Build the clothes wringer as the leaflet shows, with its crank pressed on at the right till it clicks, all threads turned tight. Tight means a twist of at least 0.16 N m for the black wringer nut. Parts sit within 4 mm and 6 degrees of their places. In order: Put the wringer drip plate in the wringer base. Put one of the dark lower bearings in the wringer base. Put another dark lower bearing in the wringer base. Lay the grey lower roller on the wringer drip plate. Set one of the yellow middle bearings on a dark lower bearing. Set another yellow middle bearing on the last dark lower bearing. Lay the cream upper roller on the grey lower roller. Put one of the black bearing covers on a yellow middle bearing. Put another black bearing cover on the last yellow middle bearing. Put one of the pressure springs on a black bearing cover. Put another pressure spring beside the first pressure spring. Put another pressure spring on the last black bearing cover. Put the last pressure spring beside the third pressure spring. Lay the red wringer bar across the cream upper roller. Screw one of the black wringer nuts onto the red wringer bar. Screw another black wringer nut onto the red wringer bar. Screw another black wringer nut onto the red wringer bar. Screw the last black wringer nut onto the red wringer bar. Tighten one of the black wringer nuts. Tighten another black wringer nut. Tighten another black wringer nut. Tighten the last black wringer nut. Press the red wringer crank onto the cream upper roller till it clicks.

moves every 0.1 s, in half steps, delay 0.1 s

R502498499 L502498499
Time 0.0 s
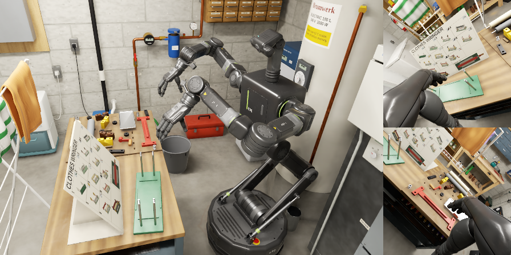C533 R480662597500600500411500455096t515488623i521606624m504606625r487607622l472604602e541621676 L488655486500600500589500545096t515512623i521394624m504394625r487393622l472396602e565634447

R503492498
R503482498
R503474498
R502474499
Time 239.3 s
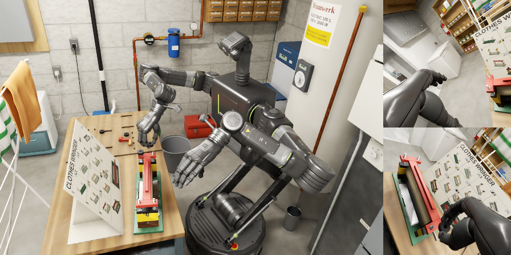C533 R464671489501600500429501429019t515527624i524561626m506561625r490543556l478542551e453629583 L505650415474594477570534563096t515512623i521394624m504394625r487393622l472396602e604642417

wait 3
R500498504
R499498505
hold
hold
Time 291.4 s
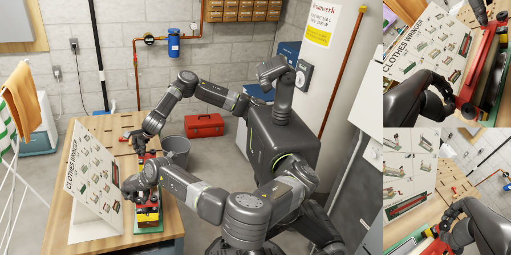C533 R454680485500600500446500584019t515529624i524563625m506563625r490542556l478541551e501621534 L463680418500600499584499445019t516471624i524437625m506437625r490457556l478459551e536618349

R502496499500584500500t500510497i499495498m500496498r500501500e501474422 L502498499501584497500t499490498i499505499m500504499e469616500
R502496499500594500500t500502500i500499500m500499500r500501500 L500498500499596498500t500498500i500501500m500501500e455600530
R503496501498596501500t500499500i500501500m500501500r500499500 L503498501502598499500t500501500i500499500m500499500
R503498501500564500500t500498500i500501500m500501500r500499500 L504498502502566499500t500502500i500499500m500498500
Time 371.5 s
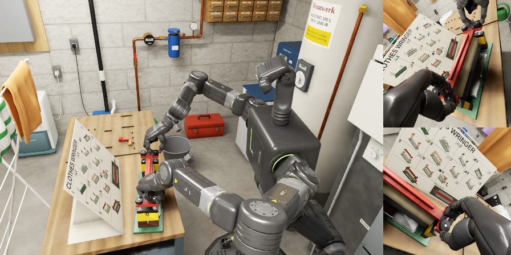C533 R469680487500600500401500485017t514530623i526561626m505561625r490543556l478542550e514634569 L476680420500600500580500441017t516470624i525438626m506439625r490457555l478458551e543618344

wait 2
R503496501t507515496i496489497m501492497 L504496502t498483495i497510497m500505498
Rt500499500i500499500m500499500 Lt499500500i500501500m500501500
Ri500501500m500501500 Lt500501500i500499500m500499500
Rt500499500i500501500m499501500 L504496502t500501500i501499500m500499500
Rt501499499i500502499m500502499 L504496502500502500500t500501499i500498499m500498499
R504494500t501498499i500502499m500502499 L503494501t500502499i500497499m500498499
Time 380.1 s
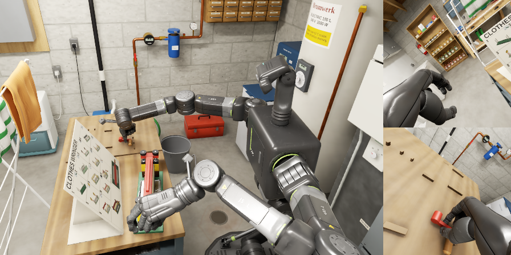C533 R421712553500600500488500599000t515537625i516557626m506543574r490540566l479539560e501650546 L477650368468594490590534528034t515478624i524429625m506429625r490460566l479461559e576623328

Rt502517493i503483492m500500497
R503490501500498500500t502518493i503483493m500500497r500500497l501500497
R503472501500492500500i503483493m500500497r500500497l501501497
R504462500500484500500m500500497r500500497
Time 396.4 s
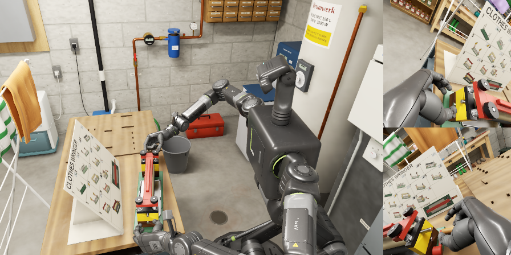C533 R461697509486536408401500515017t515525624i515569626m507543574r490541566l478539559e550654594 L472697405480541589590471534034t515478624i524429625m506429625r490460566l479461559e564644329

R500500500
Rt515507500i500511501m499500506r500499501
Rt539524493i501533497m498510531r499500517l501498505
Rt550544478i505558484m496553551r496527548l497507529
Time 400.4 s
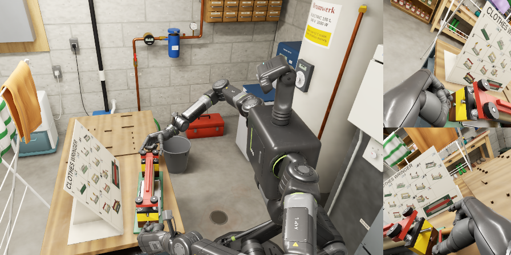C533 R461697509486536408401500515063t515495625i515601625m506544574r490540566l478539560e549654594 L472697405480541589589471534000t521456580i518453624m506456575r490460566l477461560e563644329

hold
hold
R494476490512500497500t500506501i500497501e504512500 Le501500502
R486454481526500496500t500512501i500492501e498516497
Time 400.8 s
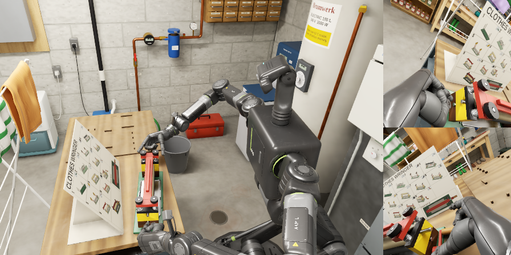C533 R461697509486537408401500515071t515488623i515605624m506544574r490540566l479539560e549654594 L472697405480541589589471534000t521456580i518453624m506456575r490460566l477461560e563644329

R477430470539502495500t500515501i500489502
R469416460548502494500t500512500i500488500
R464418456555502490500t500512500i500488500
R463426455557502489500t500513500i500489500
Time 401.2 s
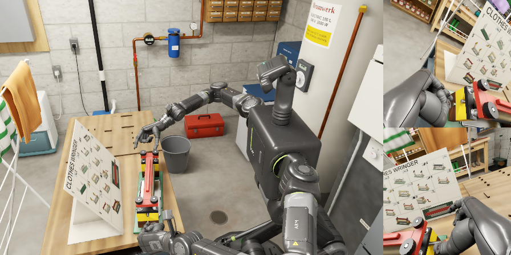C533 R454682501488566426401500516046t515506624i515590625m506544574r490540566l479539560e540656589 L472697405480541589589471534000t521456580i518453624m506456575r490460566l477461560e563644329

R466436455558504491500t500514500i500488500
R465442454559504490500t500512500i500488500e387458419
R465452454559502490500t500509500i500488500
R465458454559502490500t500500499i500497500
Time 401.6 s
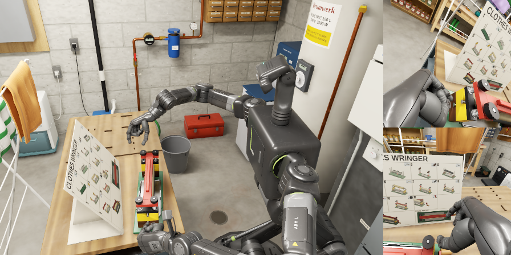C533 R448672494492588454402500518025t515520625i515577625m506544574r490540566l479539560e523652578 L471697405480542589589471534000t521456580i518453624m506456575r490460566l477461560e563644329

R468466456557502489500t500507499i501492499m500500498r500500498l500500498
R471470459550502490500t500501500i500497500m499500500r500500501l501500500
R477478467542502493500t500503500i500495499m500499500r501500500
R485486479530502496500t501509498i501489498m500500498r500501498l501501498
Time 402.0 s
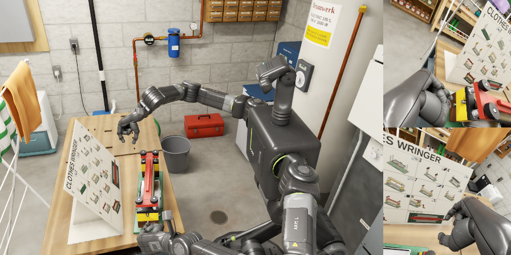C533 R441666486498599490402500519018t515524624i515570625m506544573r490540565l479539559e505640556 L471697405480541589589471534000t521456580i518453624m506456575r490460566l477461560e563643329

R498500501509496499500t500502500i500498500m500500501r500500501l500501500
R511512522490490503500t500508499i500493499m500500499r500500499l500500499
R522524540479484504500t499494501i499506501m500500502r500500502l500500501
R527530544473480502500r500500501l500499501
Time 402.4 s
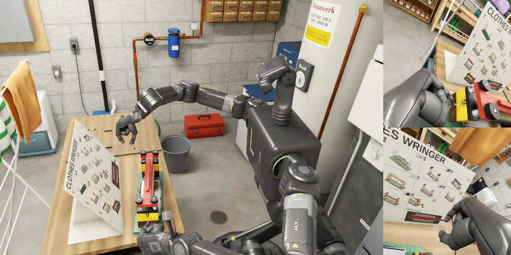C533 R441667487499600494401500515009t516530623i516564624m506543573r490540565l479539559e503638552 L471697404480541589589471534000t521456580i518453624m506456575r490460566l477461560e563643329

R524528539475482501500
R519524531479486501500e540524558
R517526525484488500500
R517538525484488500500
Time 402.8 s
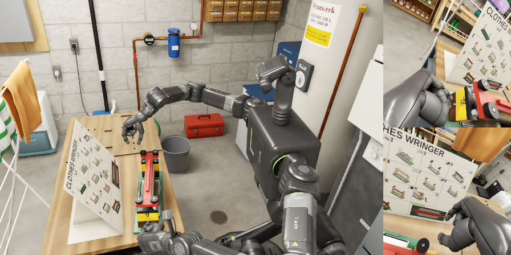C533 R445673494499598478400500503018t515524624i515569625m506543574r490540566l479539560e512646567 L471697405480541589589471534000t521456580i518453624m506456575r490460566l477461560e563644329

R520564532478484499500
R525588541473480498500
R524602544473480498500
R521600539476482498500
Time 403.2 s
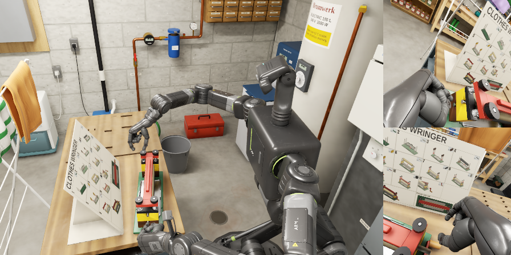C533 R450690501505592461401500489018t515523624i515569625m506543574r490540566l479539560e526656580 L472697405480541589589471534000t521456580i518453624m506456575r490460566l477461560e563644329

R516582530483488499500e543522528
R511558519487492498500
R507528507
R504510502
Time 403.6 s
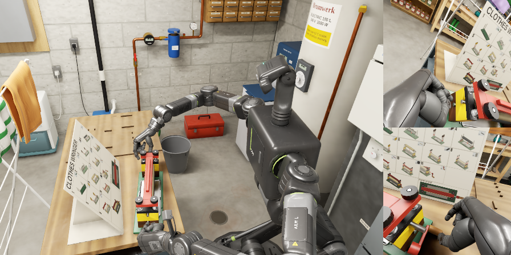C533 R453703505509588453402500482018t515523624i515569625m506543574r490540566l479539560e532659584 L471697405480541589589471534000t521456580i518453624m506456575r490460566l477461560e563644329

hold
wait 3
R502496499
R503496498
hold
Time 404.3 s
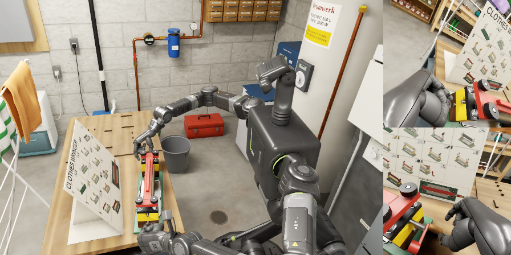C533 R453703505509588453402500482018t515523624i515569625m506543574r490540566l479539560e532659584 L471697405480541589589471534000t521456580i518453624m506456575r490460566l477461560e563644329

hold
hold
R504512491500496500500
R505524481500494500500
R505534478500494500500
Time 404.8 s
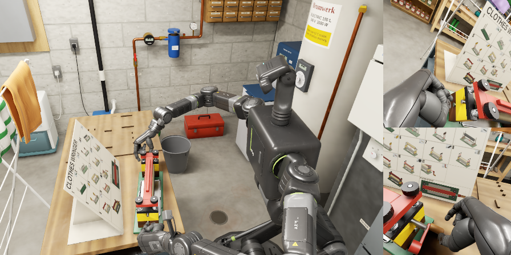C533 R453705503510588453402500480018t515523624i515569625m506543574r490540566l479539560e532660584 L471697405480541589589471534000t521456580i518453624m506456575r490460566l477461560e563644329

R505532481t500503500i500499500
R507528484t500505500i500496500
R505522485
R505514492t500504500i500496500
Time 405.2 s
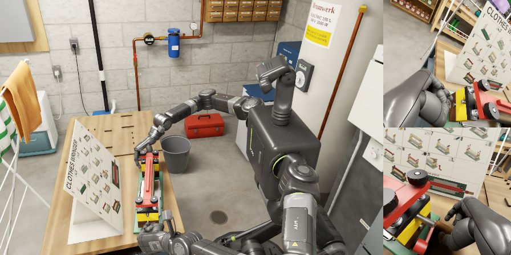C533 R454711500510588453402500479014t515527624i515567625m506543574r490540566l479539560e530663582 L471697405480541589589471534000t521456580i518453624m506456575r490460566l477461560e563644329

Rt500503500i500496500
R502498499t500503500i500496500
Rt500503500i500496500
Rt500503500i500496500
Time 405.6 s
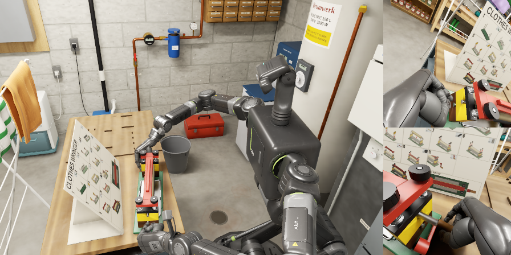C533 R454713499510588453402500479008t515530624i515563625m506543574r490540566l479539560e530664581 L471697405480541589589471534000t521456580i518453624m506456575r490460566l477461560e563644329

Rt500503500i500498500
Rt500504499i500496499
Rt501511496i502488496m500500497r500500497l500501498
Rt502519493i503481492l501500497
Rt502519493i504480492m500500497r500500497l501501497
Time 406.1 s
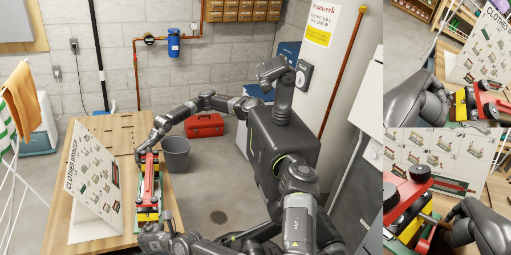C533 R454713499510588453402500479004t515533624i516560625m506544572r490540564l479539558e530664581 L471697405480541589589471534000t521456580i518453624m506456575r490460566l477461560e563644329

Rt502520493m500500497r500500497l501501497
R502492503m500500497r500500497
R502484511501498502500m500500497r500500497l500500498
R500480523505498501500m500500497r500500497l500500498
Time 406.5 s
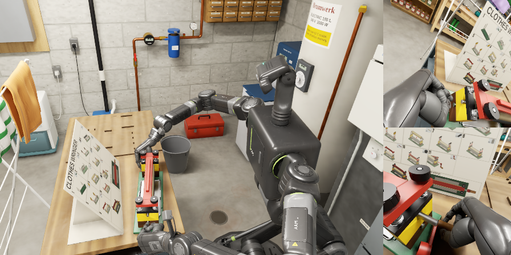C533 R454712499510588454402500479004t514533624i518560625m506544569r490540561l479540555e530664581 L471697405480541589589471534000t521456580i518453624m506456575r490460566l477461560e563644329

R499486536508500502500
R497494544511500503500t505520493m500500497r500501497l500501498
R498498546514500503500
R498498543514500503500m500500497l500501498
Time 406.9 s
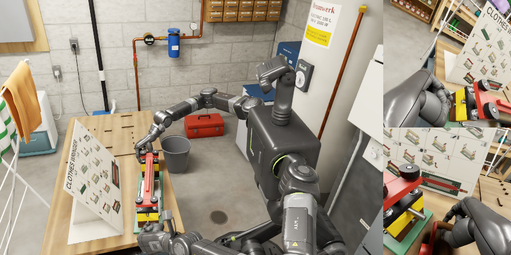C533 R453711507509591459402500478004t514533624i518560625m506544566r490541558l479541553e532662583 L471697405480541589589471534000t521456580i518453624m506456575r490460566l477461560e563644329

R498498539513500502500
R499498529508500502500t505520493m500501498r499501499l500501499
R500496516505500501500
hold
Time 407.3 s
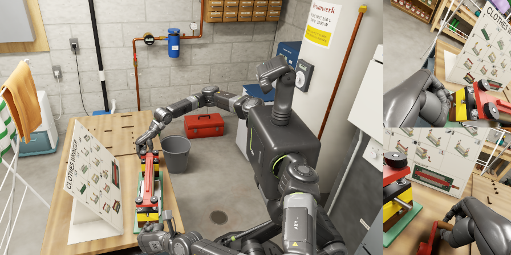C533 R452711514508594466402500478004t515533624i518560625m506544563r490541557l478542551e534660585 L471697405480541589589471534000t521456580i518453624m506456575r490460566l477461560e563644329

Rr500502499
hold
R502498499
R502502496506500499500
R502506496514500496500
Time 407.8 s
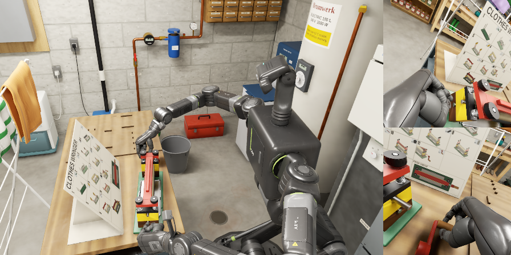C533 R452711514508594467402500478004t515533624i518560625m506545563r490543556l478542551e534660585 L471697405480541589589471534000t521456580i518453624m506456575r490460566l477461560e563644329

R501508495520498495500
R500508496525498494500e470492481
R500508496523498495500t505520493i501482493
R499506498517500497500
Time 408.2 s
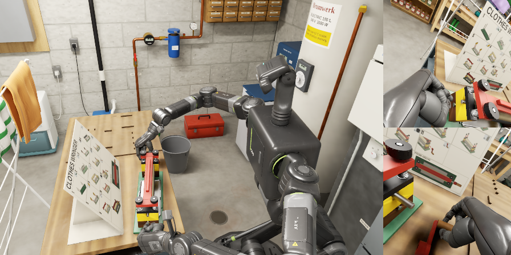C533 R452713514511597479403506477004t516533624i518560625m506545563r490543556l478542551e529660582 L471697405480541589589471534000t521456580i518453624m506456575r490460566l477461560e563644329

R502502499510500497500
hold
hold
hold
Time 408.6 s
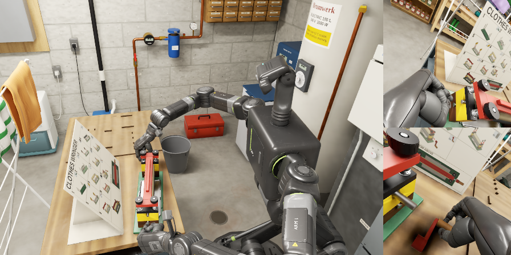C533 R452714514513598488403510478004t518533624i517560625m506545563r490543556l478542551e527659580 L471697405480541589589471534000t521456580i518453624m506456575r490460566l477461560e563644329

Rt501515495i501486495
Rt500505499i500495499
R502496499t500499500i500501500
Rt500499500i501501500
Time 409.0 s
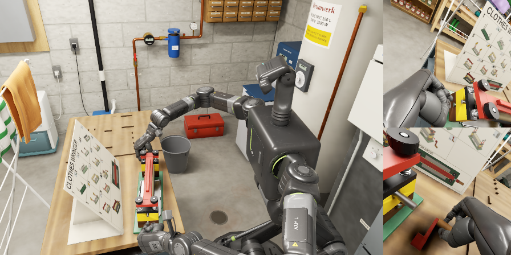C533 R452714514513598488403510478005t518532624i516560625m506545563r490543556l478542551e527659580 L471697405480541589589471534000t521456580i518453624m506456575r490460566l477461560e563644329

Rt500498500i501502500
R501494502t500498500i500502500
R503480501t500494500i500506500m500500502r500499501l500499501
R504466500499498503500t498493500i499507500m500499506r500499502l500500503
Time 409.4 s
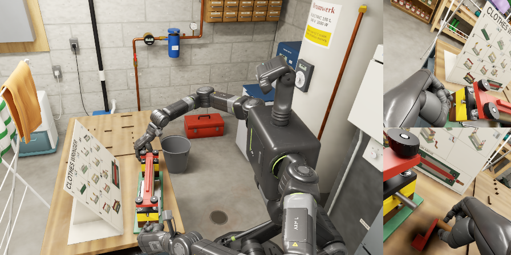C533 R452713514513598488403510478009t518530624i516563625m506545563r490543556l478542551e527659580 L471697405480541589589471534000t521456580i518453624m506456575r490460566l477461560e563644329

R520458495496496505500i499506500r500498506l500499504
R540460492494492506500t497497500m500500506r500499504l501497504
R557464489491486508500i499502500m500500506r500498506l501498505
R564470487489484509500m500500502r500499505
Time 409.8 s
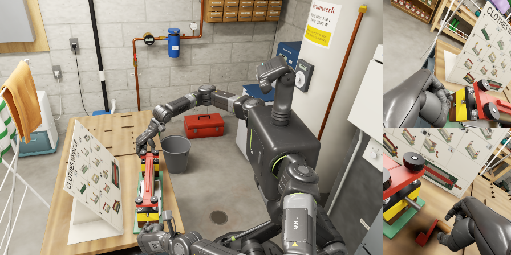C533 R456706513511598486403507475018t516524624i515570625m506544569r490541560l478540555e529657583 L471697405480541589589471534000t521456580i518453624m506456575r490460566l477461560e563644329

R557476489490486506500m500500502
R541484491493490504500m500500502r500500502l500500502
R523490495r500500501
hold
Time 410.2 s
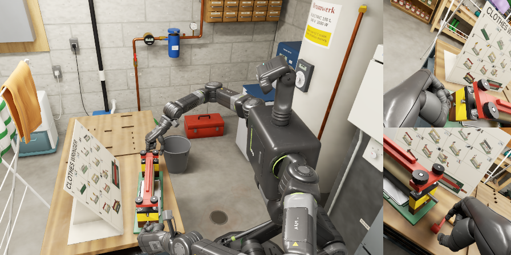C533 R467702510508598481406500466019t515523624i515571625m507543572r490540565l479539559e537655588 L472697405480541589589471534000t521456580i518453624m506456575r490460566l477461560e563644329

hold
hold
hold
R500502496498508501500
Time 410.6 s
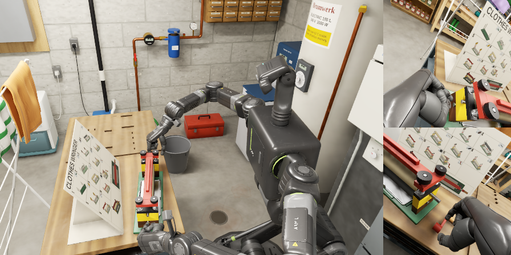C533 R468701510508598480406500465019t515523624i515571625m507543574r490540566l478539560e538655589 L471697405480541589589471534000t521456580i518453624m506456575r490460566l477461560e563644329

R499508491498518501500
R501516486500526500500
R500518484500530500500
R499516487500526500500
